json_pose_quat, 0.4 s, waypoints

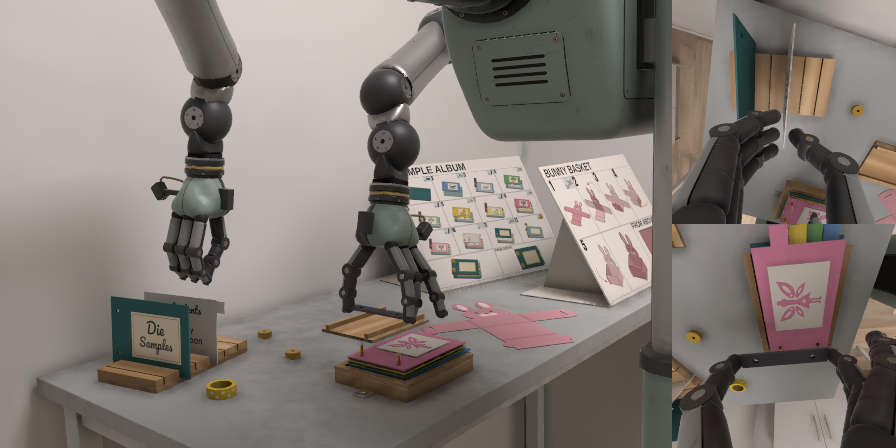R 338 2 108, -1 22 -98, -100 5 2, 98, tips 0 -58 146, 23 92 137, 0 57 148, -23 70 146. L 596 113 154, 8 6 -99, 16 -99 -5, 9, tips 0 15 145, 23 -13 146, 0 -13 146, -23 -12 146. Base. Camera -289 830 376, 64 -76 -14, -77 -64 -4
{"right": {"position": [0.338, 0.002, 0.108], "rotation": [0.073, -0.685, 0.720, 0.085], "gripper": 0.098, "thumb": [0.000, -0.058, 0.146], "index": [0.023, 0.092, 0.137], "middle": [0.000, 0.057, 0.148], "ring": [-0.023, 0.070, 0.146]}, "left": {"position": [0.596, 0.113, 0.154], "rotation": [0.029, -0.995, -0.080, -0.043], "gripper": 0.009, "thumb": [0.000, 0.015, 0.145], "index": [0.023, -0.013, 0.146], "middle": [0.000, -0.013, 0.146], "ring": [-0.023, -0.012, 0.146]}, "base": [0.000, 0.000, 0.000]}

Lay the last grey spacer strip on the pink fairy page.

{"right": {"position": [0.314, 0.041, 0.084], "rotation": [0.073, -0.685, 0.720, 0.086], "gripper": 0.083, "thumb": [0.000, -0.051, 0.147], "middle": [0.000, 0.048, 0.149]}, "left": {"position": [0.596, 0.113, 0.144], "rotation": [0.056, -0.995, -0.080, 0.000], "gripper": 0.010, "thumb": [0.000, 0.014, 0.145], "index": [0.023, -0.012, 0.146], "middle": [0.000, -0.012, 0.146]}}
